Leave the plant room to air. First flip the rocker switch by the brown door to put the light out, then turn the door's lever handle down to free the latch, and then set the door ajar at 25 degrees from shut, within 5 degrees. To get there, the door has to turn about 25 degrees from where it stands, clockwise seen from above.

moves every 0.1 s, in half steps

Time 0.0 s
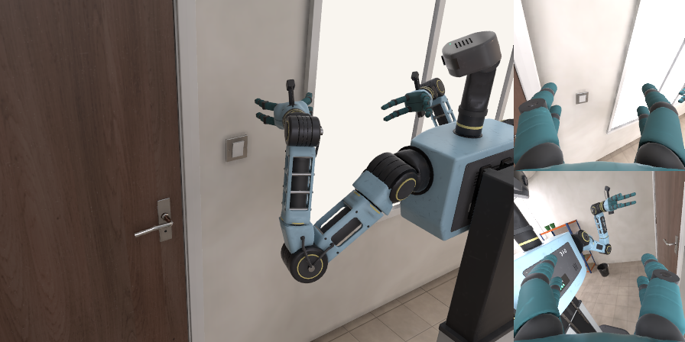C525 R615618605440507421426532559112t519434631i519566631m481566631r481434631e683674616 L518598552489507599599490512112t519566631i519434631m481434631r481566631e530670486

R502500498 L504498498
L501504504
L496512515500498498500
R504498499 L488530534498496496500
R504498499 L479546553495494493500
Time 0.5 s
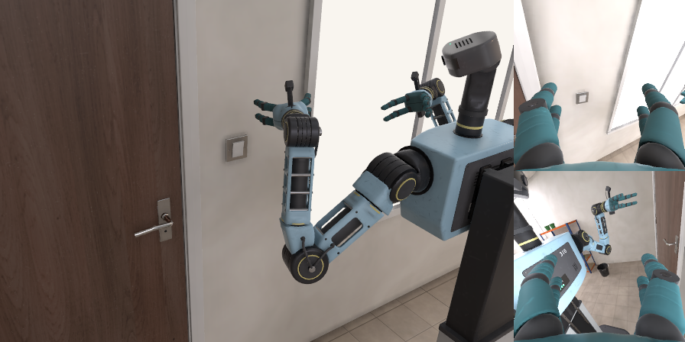C525 R615618605440507421426532559112t519434631i519566631m481566631r481434631e683674616 L517600554488508599599489512112t519566631i519434631m481434631r481566631e531671487

L471564572493492491500
L464576585490488487500
L462584596486486482500
L460590598483482478500
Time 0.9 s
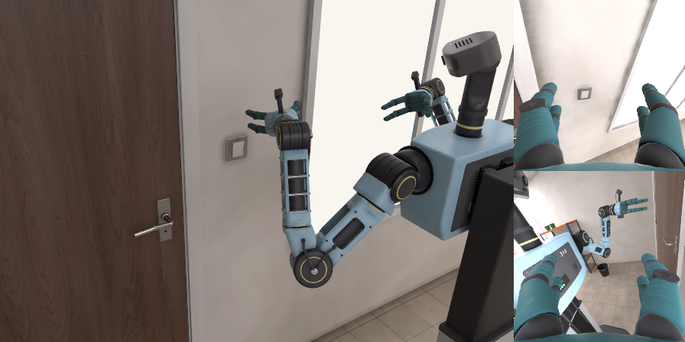C525 R615618605440507421426532559112t519434631i519566631m481566631r481434631e683674616 L512611566484513598597484518112t519566631i519434631m481434631r481566631e534674486

L460592600481480476500
L460594600480478472500
L462592600478476471500
L464590597476474469500e461470529
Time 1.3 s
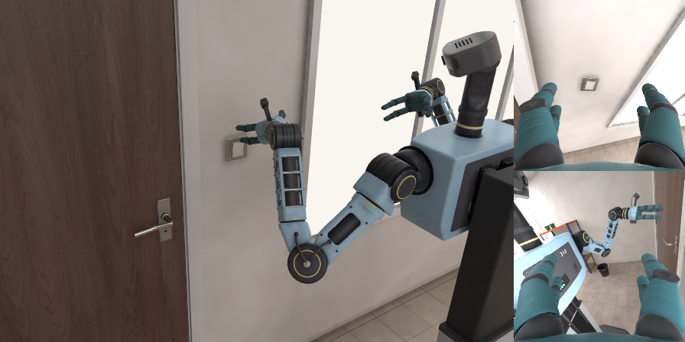C525 R615618605440507421426532559112t519434631i519566631m481566631r481434631e683674616 L505625582477526594591473530112t519566631i519434631m481434631r481566631e532671486

L467588591476472467500
L469584587474470467500
L472580580474470467500
L475576576474472467500
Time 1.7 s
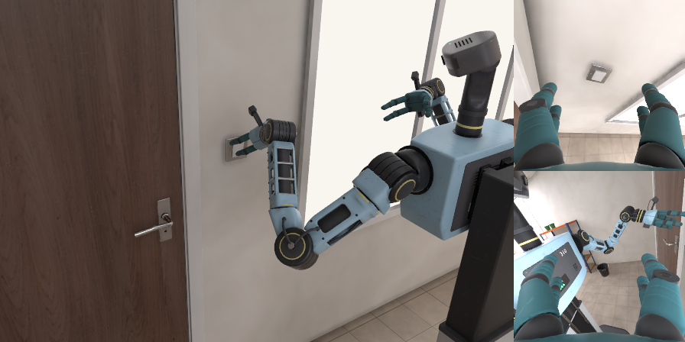C525 R615618605440507421426532559112t519434631i519566631m481566631r481434631e683674616 L500638594471541586581463545112t519566631i519434631m481434631r481566631e525667493

L477572571476472467500
L478568567476472467500e490492594
L482566565476472467500
L484564561476472467500
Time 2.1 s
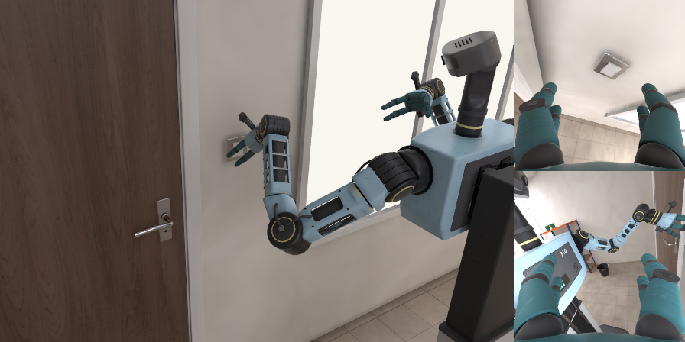C525 R615618605440507421426532559112t519434631i519566631m481566631r481434631e683674616 L495651607467559574564457563112t519566631i519434631m481434631r481566631e523665506

L487562556476472467500
L488556550476474469500
L491546539481478474500
L494534529486484482500
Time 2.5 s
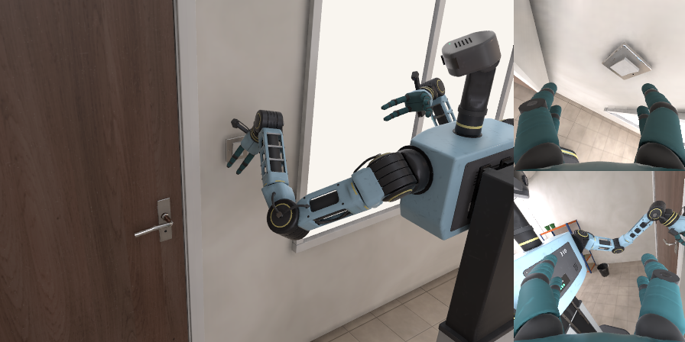C525 R615618605440507421426532559112t519434631i519566631m481566631r481434631e683674616 L492661615469573561547456577112t519566631i519434631m481434631r481566631e523663519

L498522518490490487500
hold
hold
hold
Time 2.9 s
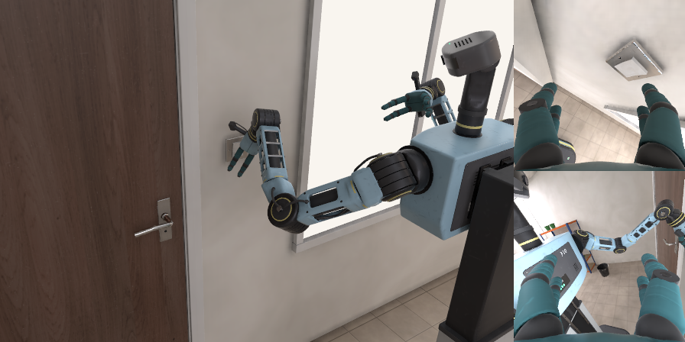C525 R615618605440507421426532559112t519434631i519566631m481566631r481434631e683674616 L492664617471577556541457580112t519566631i519434631m481434631r481566631e524662523

hold
hold
hold
L501498496
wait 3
R502500498
L498508502
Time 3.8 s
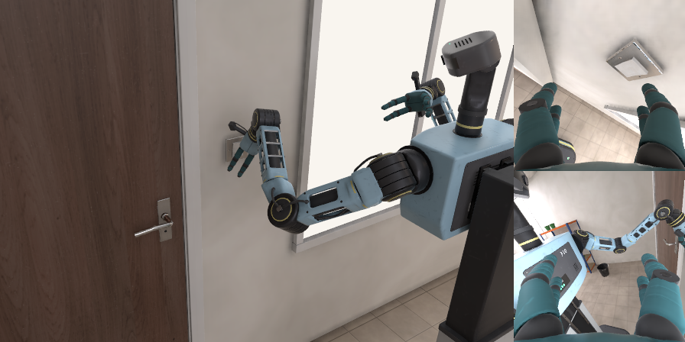C525 R615618605440507420426532559112t519434631i519566631m481566631r481434631e683674616 L492664617471577556541457580112t519566631i519434631m481434631r481566631e524662523

L495522507
L486538514
L479548523
L476544529
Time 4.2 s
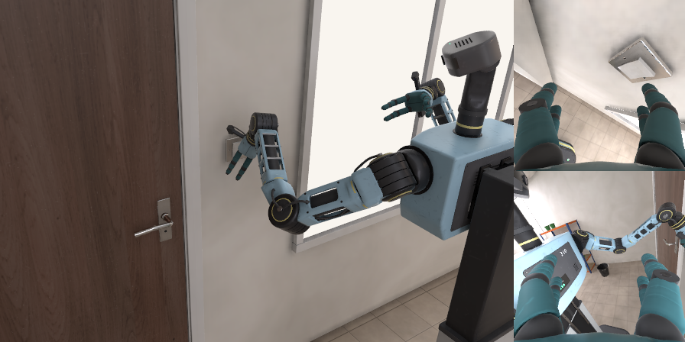C525 R615618605440507421426532559112t519434631i519566631m481566631r481434631e683674616 L490669619471578556541457580112t519566631i519434631m481434631r481566631e524662524

L474532536500500502500
L478518533
L483506528
L490502517
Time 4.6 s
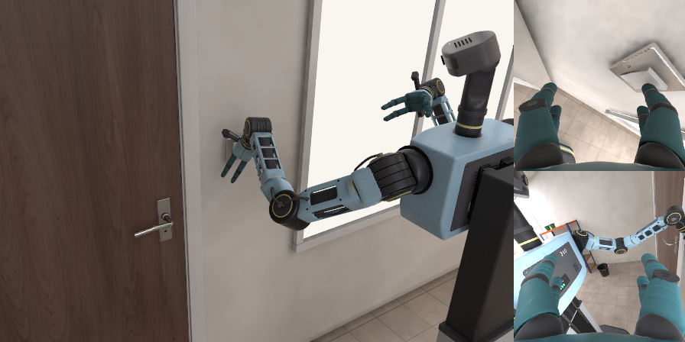C525 R615618605440507421426532559112t519434631i519566631m481566631r481434631e683674616 L486673624471578556541457581112t519566631i519434631m481434631r481566631e525661527

hold
hold
hold
hold
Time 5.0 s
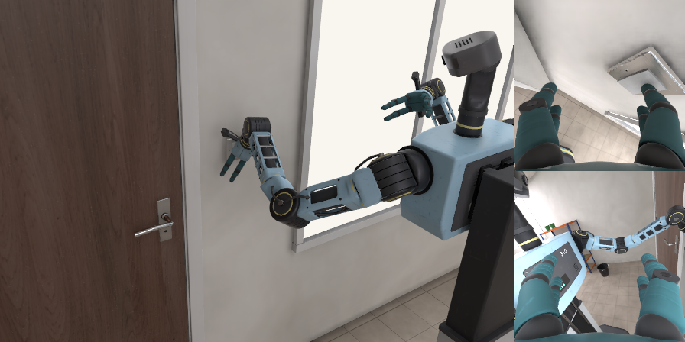C525 R615618605440507421426532559112t519434631i519566631m481566631r481434631e683674616 L485673625471577556541457580112t518565631i519434631m481434631r481566631e525661528

L508498487500498500500t500489500i500512500m500512500r500488500e503510496
L514498468500496500500e503518479
L524498436500492498500t500489500i500511500m500511500r500489500
L526496406502490498500t500490499i500510499m500510499r500490499
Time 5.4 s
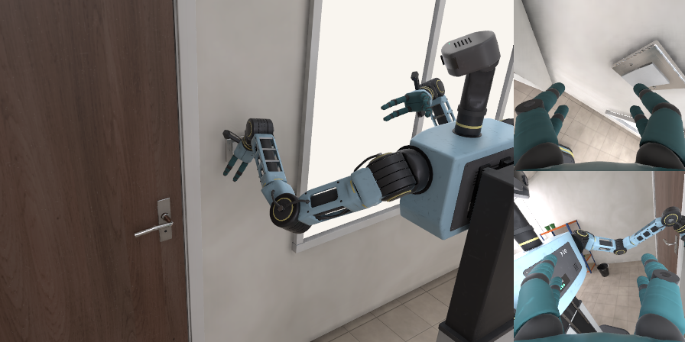C525 R615618605440507420426532559112t519434631i519566631m481566631r481434631e683674616 L487673622470577556540457581094t518555632i519445631m481445631r481555631e526663525

L517496377502486498500t500489500i500511500m500511500r500489500
L500498359502482498500t500489500i500511500m500511500r500489500e495524384
L475500354503478496500t500488500i500512500m500512500r500488500e499516381
L456504356503474496500t500489500i500511500m500511500r500489500e503510385
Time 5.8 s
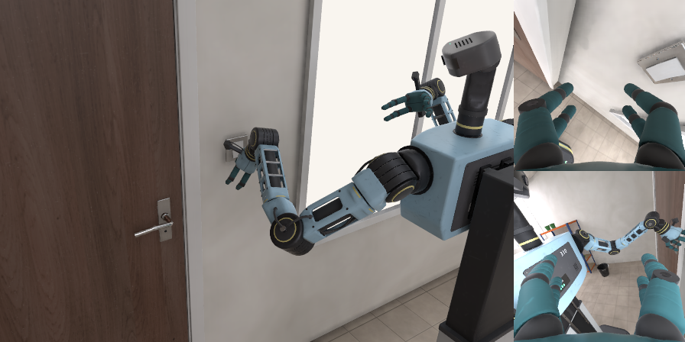C525 R615618605440507420426532559112t519434631i519566631m481566631r481434631e683674616 L487673600465576555531454583065t518540631i519458631m481458631r481542631e525668508

L436506363503470494500t500489500i500511500m500511500r500489500e507502396
L423508369503466494500t500495500i500511500m500511500r500489500e511500410
L410510376505462493500t500495500i500505500m500505500r500495500e513498428
L401514384505456493500t500496500i500505500m500505500r500495500e513500444
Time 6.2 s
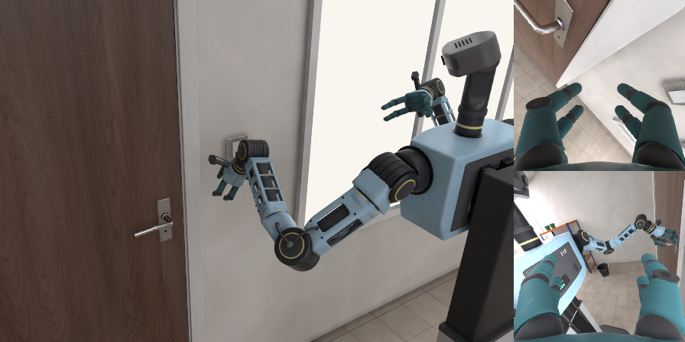C525 R615618605440507421426532559112t519434631i519566631m481566631r481434631e683674616 L475674580459576550514451586047t518531631i519468631m481468631r481532631e527668493

L393518391505452493500t500495499i500505499m500505499r500495499e511500462
L388522399505450493500t500489497i500516496m500516496r500484496e507500477
L386526410507448493500t500496499i500506499m500506499r500494499e501500492
L385530420507446493500t500502501i500498501m500498501r500502501e495498507
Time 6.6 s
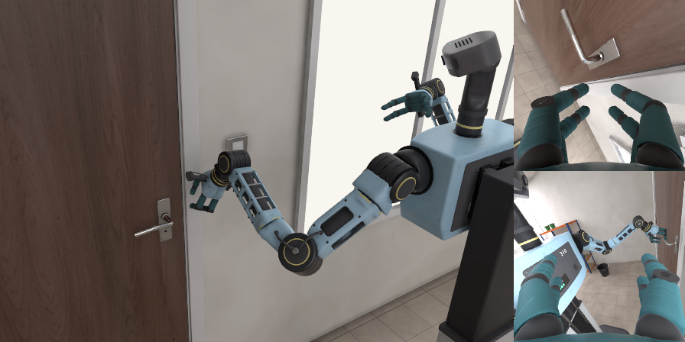C525 R615618605440507421426532559112t519434631i519566631m481566631r481434631e683674616 L457678565450576542490447584029t518523630i519478630m481478630r481522630e528668488

L386536432507446495500e490496519
L386544446507446495500e481484523
L388556462507450495500e472474530
L392568477507454495500i500499500m500499500r500501500e464464537
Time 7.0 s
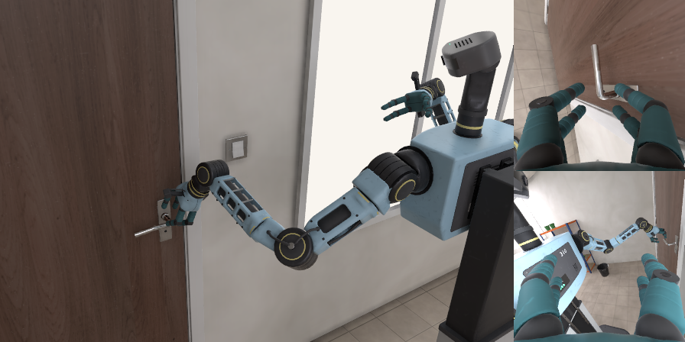C525 R615618605440507421426532559112t519434631i519566631m481566631r481434631e683674616 L442684557444577532468445577040t518528631i519472631m481472631r481528631e526667491

L406570492506466497500e469470544
L426568503502478500500e474472546
L447556509e481478539
L465542509
